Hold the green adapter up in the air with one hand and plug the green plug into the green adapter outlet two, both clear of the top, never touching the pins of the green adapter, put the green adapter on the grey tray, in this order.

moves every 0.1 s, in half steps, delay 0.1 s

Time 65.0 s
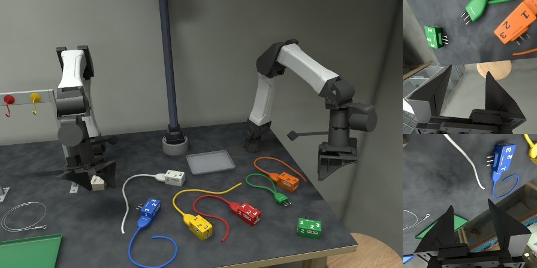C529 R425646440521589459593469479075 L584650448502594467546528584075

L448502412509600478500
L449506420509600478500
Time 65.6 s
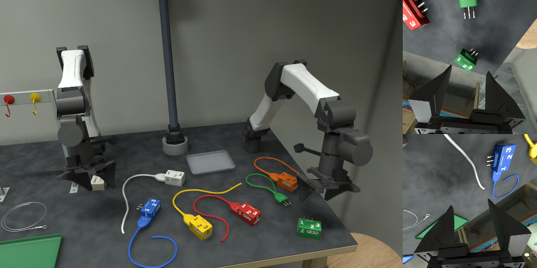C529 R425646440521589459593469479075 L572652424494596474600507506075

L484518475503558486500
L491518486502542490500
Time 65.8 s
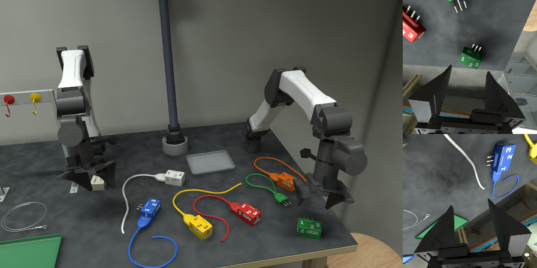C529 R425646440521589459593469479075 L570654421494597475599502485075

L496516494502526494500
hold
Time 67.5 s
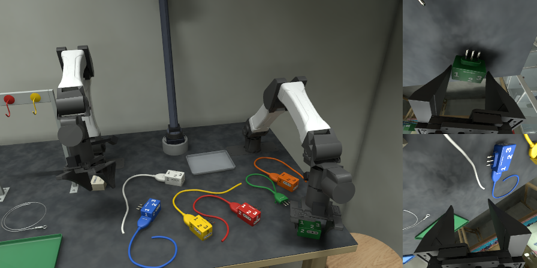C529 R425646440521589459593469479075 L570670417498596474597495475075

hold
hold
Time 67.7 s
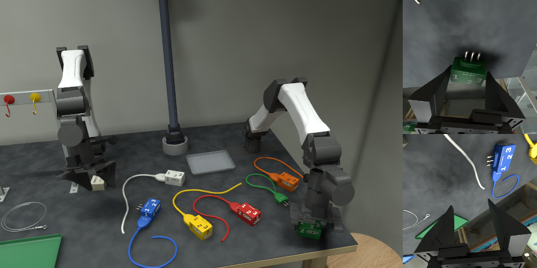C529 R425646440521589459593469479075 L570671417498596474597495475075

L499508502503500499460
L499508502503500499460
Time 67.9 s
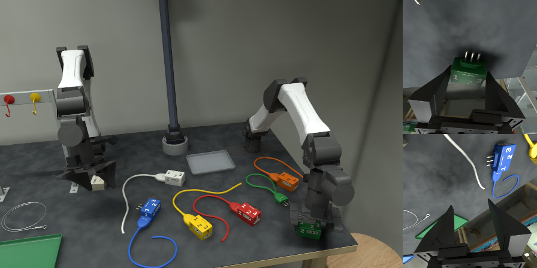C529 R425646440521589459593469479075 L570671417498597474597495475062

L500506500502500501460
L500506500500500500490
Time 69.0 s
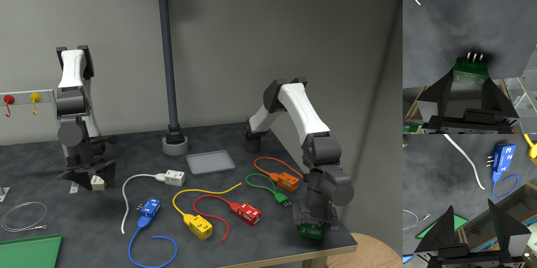C529 R424645442521589459593469479075 L569668417498597475597495475060

R479456593 L434414528498512499500
R480458595 L404414538498520499500
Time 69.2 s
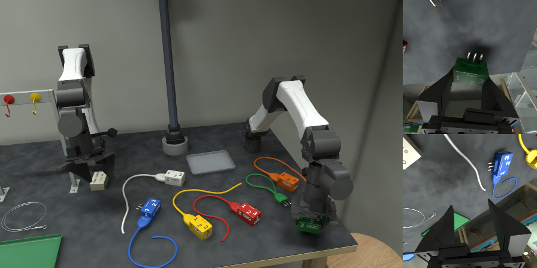C529 R423641450521589459593468479075 L565662419497597476596496472060

R482468585 L388428540496524500500
R485478567 L383448547498524499500
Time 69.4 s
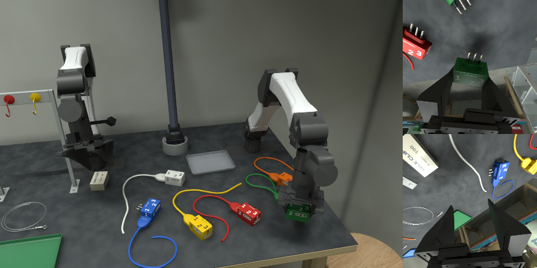C529 R421636459521588458593468480075 L554654423495597475594496465060

R490486550 L386462552500524500500
R493492529 L380472555500526500500
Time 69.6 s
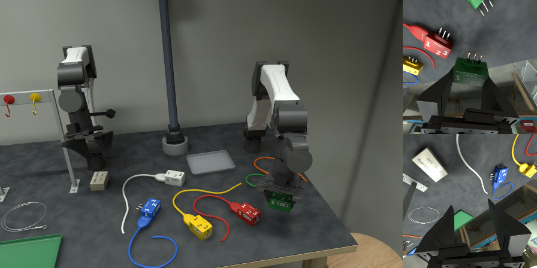C529 R419634465521589459593469479075 L542650427492597475590496457060

L379478554498526499500
L373484556498526499500
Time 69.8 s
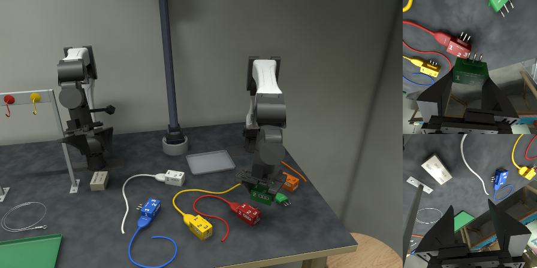C529 R419633467521589459593469479075 L530648432490597477586497449060

L374488554498526499500
L374496554497526501500
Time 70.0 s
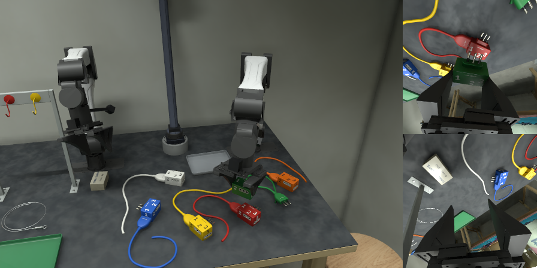C529 R419633467521589459593469479075 L517647437488597478581497441060

L374502554497528501500
L377508553499526502500
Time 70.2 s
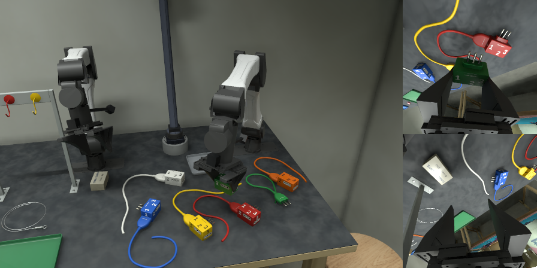C529 R419633467521589459593469479075 L504647442485597479575497434060

L378512550500526500500
L374520548498526499500
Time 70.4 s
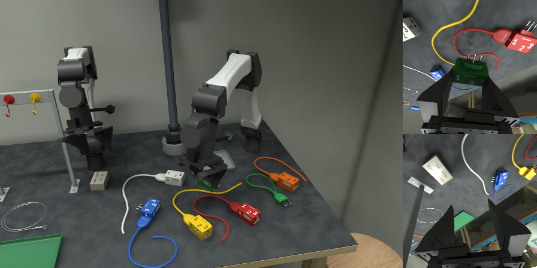C529 R419633467521589459593469479075 L492648448482596480569498427060

L372524547498528499500
L374530548500528500500
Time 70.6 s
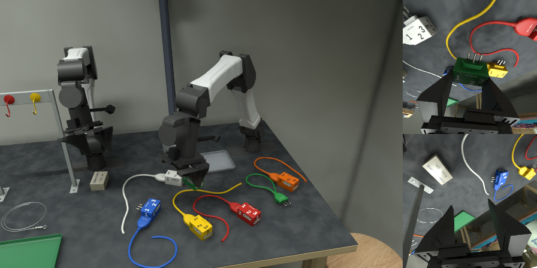C529 R419633467521589459593469479075 L480650452481596482562497421060

L378534545500528500500
L396540541500526500500
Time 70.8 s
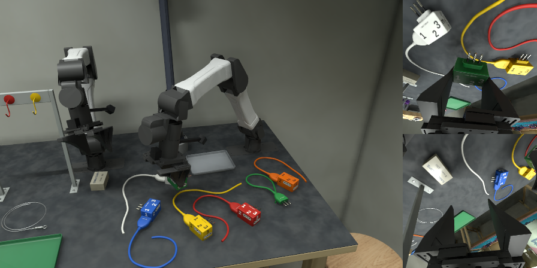C529 R419633467521589459593469479075 L467654457479596484553498415060

L415546536499522502500
L447554527499514502500
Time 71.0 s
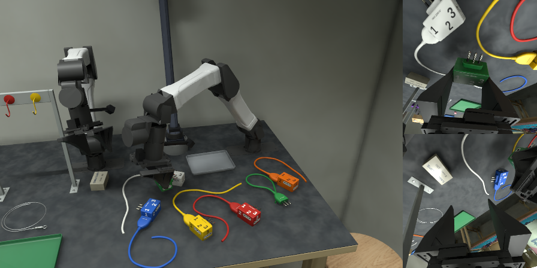C529 R419633467521589459593469479075 L457658461477596486546498411060

L471558515
L488548508
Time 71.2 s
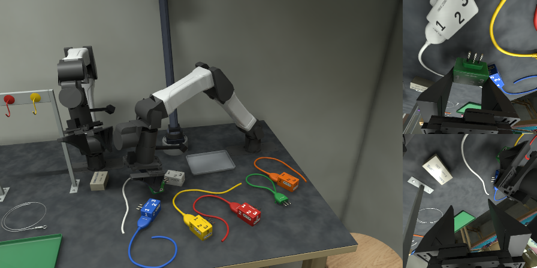C529 R419633467521589459593469479075 L453663463476596487543498410060

L496536505
L499524504
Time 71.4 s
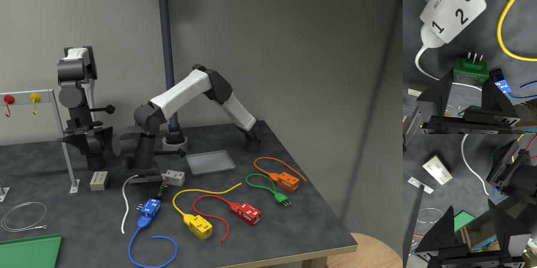C529 R419633467521589459593469479075 L452667463476596487542498409060

L499520504
L499520504
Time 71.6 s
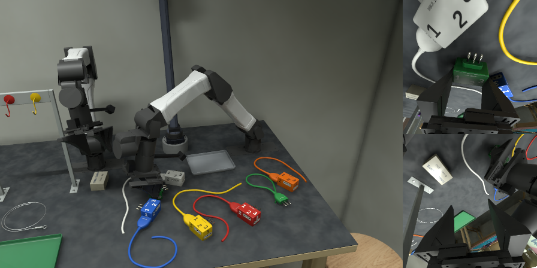C529 R419633467521589459593469479075 L452669463476596487542498409060

L497524503
hold
L499524502
hold
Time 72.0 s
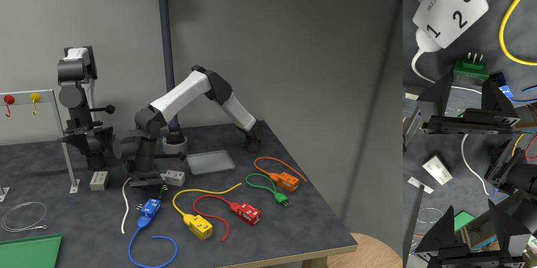C529 R419633467521589459593469479075 L452669463476596486542498409060

L496526505
L497524503501500498515
L500512500
L500504500500500500500
L499502502
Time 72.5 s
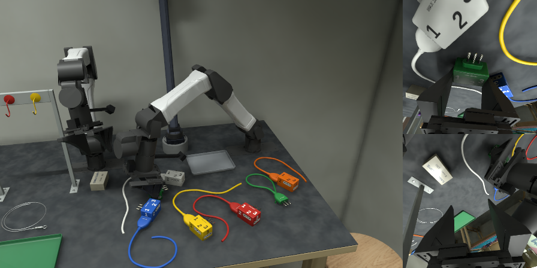C529 R419633467521589459593469479075 L452668463476596486542498409060

L499498504
L497478503
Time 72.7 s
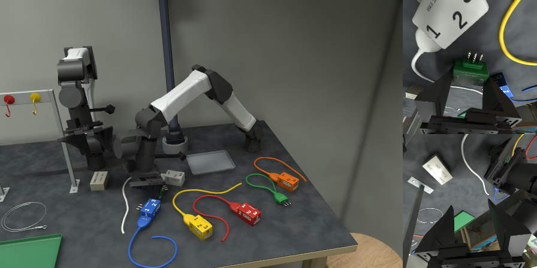C529 R419633467521589459593469479075 L452668463475596486542498409075

L503454497500498500500
L524434492499488502500
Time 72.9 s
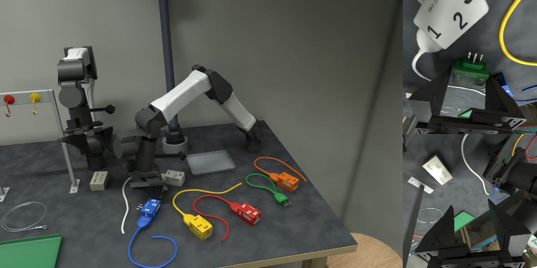C529 R419633467521589459593469479075 L453666463476596487542498409075

R503500503500496500500 L554430493499478502500
R515508501500484506500 L590440488499464502500
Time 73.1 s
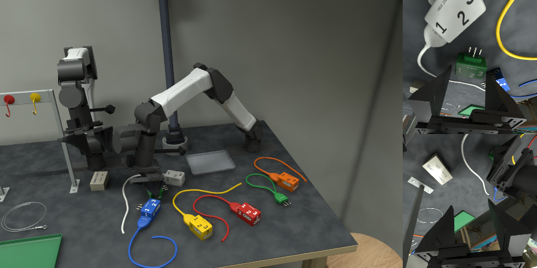C529 R419633467521589459593469479075 L455660463476596486546498411075

R529518498502466511500 L615456484497452501477
R543528493502444518500 L625472488498446499500
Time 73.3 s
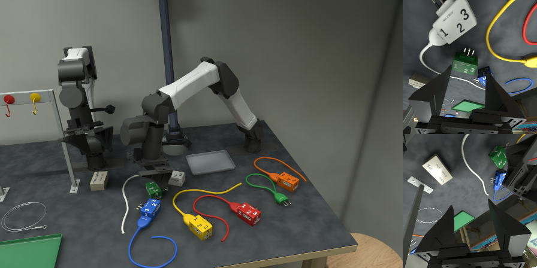C529 R421634467521589461595471485075 L465655461478596482558498418075

R553532490501428524500 L626480491500446500500
R559530491501418526500 L624484490499446502500
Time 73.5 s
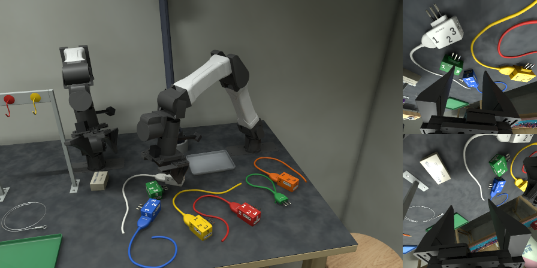C529 R425637467523591466597477505075 L477652460482596478572498431052

R561524491499414525500 L627488489497446501500
R554522493498410523500 L631490488497446501500
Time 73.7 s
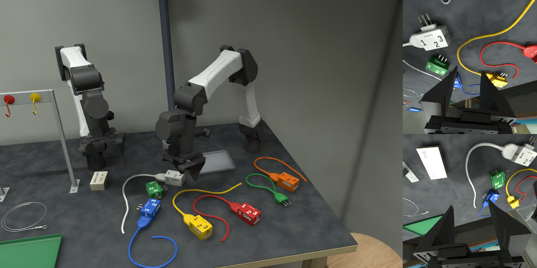C529 R431640466524593473594486532075 L490651459486596475583498445052

R550524493498408523500 L637494489497446501500
R546526492500408523500 L635498490497446501500
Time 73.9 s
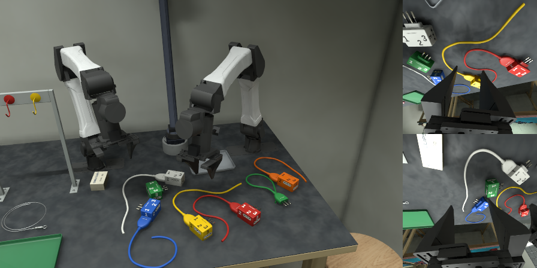C529 R437643466524595480580493559075 L503650458491596472592498461052

R547524490498410521500 L630502490497446501500
R544524491499410519500 L626504491497444501500
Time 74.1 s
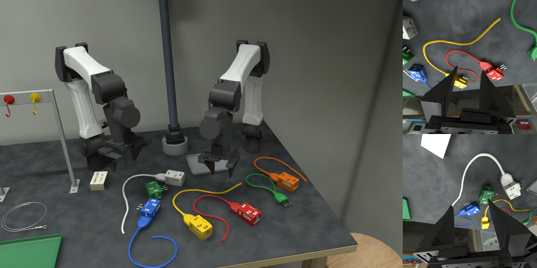C529 R441645465521597487558498581075 L516651457496595470598498479052

R541526494500408517500 L628508491497442501500
R536530497502410518500 L621510491496442500500
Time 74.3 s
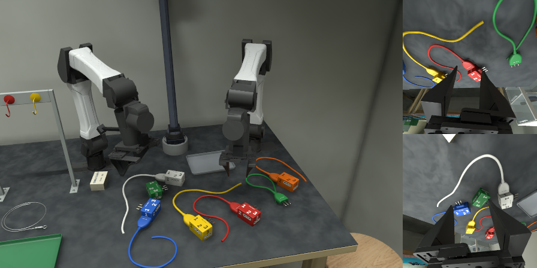C529 R446648464519598492531502595075 L529651456502595469600498498052

R529532496502416516500 L612514492496442500500
R524532499501426513500 L600520491495444502500
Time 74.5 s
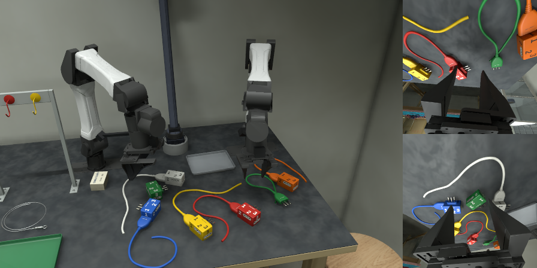C529 R449651463515599497500503600075 L541652455507595469598498518052

R515528499503440510500 L578524492496452500500
R508524501502456507500 L553524495497460501500
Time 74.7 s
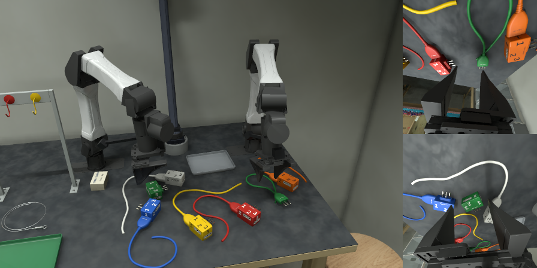C529 R451654463511599501477502597075 L550654454512594469594499535052

R502520501502470505500 L530522499500470500500
R499514502503482503500 L515516501500484500500
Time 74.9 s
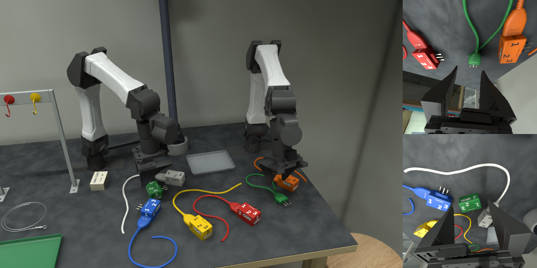C529 R452656463509600502464501593075 L555656454516594470588500547052

R499508502501492503500
hold
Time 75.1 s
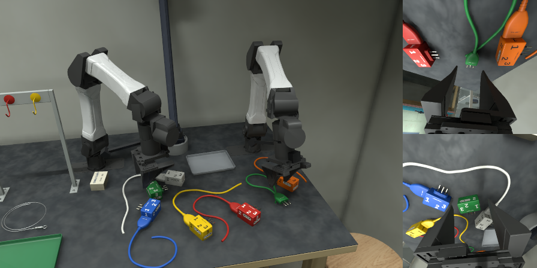C529 R452657463508600503459500591075 L555657454517594470587500550052

hold
hold
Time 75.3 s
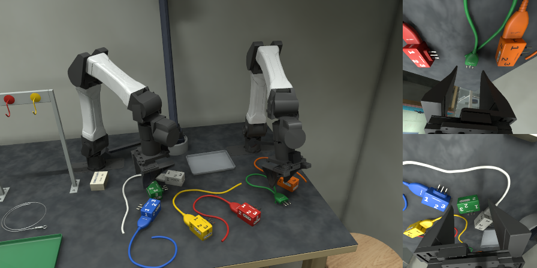C529 R452657463508600503459500591075 L555657454517594471587500550052

R516514502499502497500 L511514498495498502500
R533526504498502495500 L517528496492500505500
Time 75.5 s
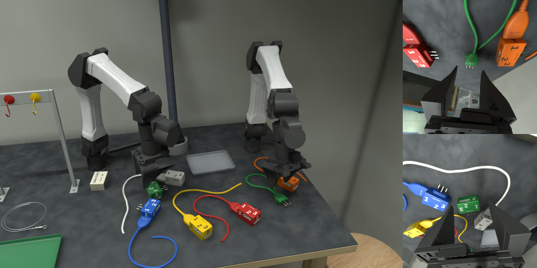C529 R453657463509600503459501591075 L556658454517594469587501550052

R538540506498502495500 L515542495
R532548506498502495500 L505546491
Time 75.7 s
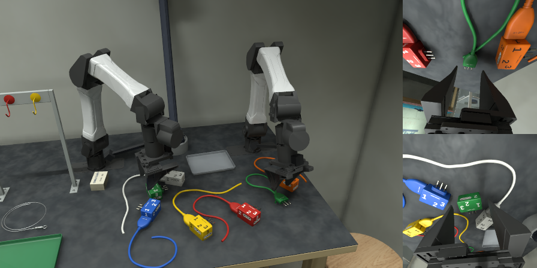C529 R457661463511599502460503592075 L558662454515593468587503550052

R520550503500502496500 L504544491
R510548502 L504538495
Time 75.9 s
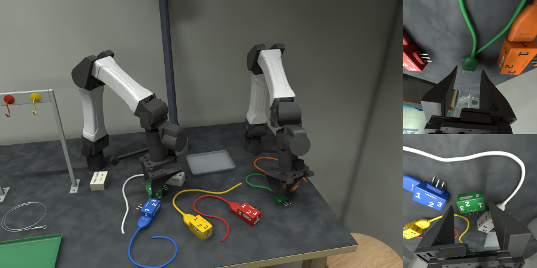C529 R459666464513599501461504592075 L558666452515593467587504550052

R504538501 L503530499
R502528501 L502522501
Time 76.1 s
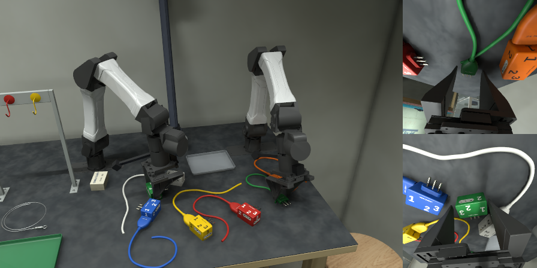C529 R460669464513599501461504592075 L559669452515593467586504550052

L502514501
R501508503
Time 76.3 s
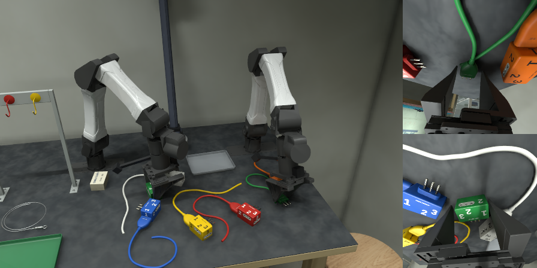C529 R460671463513599501461504592075 L559670452515593467586504550052

hold
R500506504500500500460 L497504501501500503460
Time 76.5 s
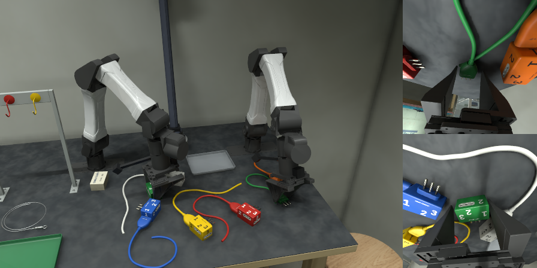C529 R460671463513599501461504592075 L559670452515593467586503550052

R500506504500500500460 L497504501501500503460
R501504503502500501460 L499504502500500500461
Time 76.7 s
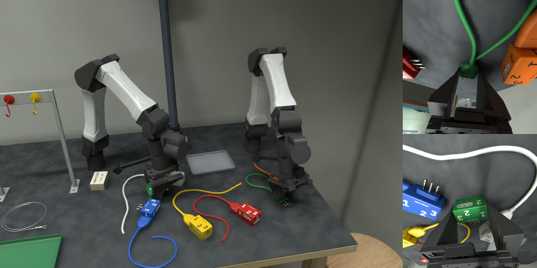C529 R460671464513599501461505592059 L559671452515593467586504550034

R501504503502500501490 L501504503500500500500
R501504503500500500490
R502504501500500500490
